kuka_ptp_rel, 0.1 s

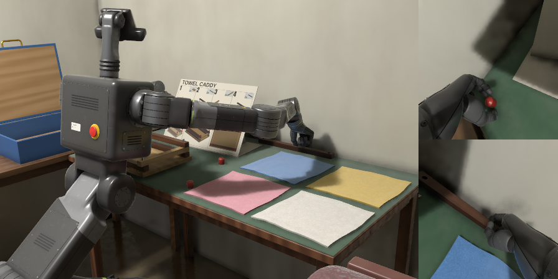R joints 86 44 -80 64 -115 55 -152, 690 -347 774, -5 0 -100, 100 -7 -5, 0, tips 32 78 94, 29 110 122, 5 41 64, -10 38 59, -22 38 54. L joints 89 40 -83 49 97 -49 -22, 709 335 778, 0 0 -100, -91 42 0, 38, tips 15 -20 125, 23 -74 126, 6 -73 125, -10 -40 66, -21 -39 59. Torso joints 182. Base. Camera -843 -1183 1349, 73 62 -29, 64 -77 -3

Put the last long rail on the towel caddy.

L: PTP_REL {A1 0.06, A2 0.53, A3 -0.12, A4 1.01, A5 -0.28, A6 0.06, A7 0.64}
L: GRIP(38.5)
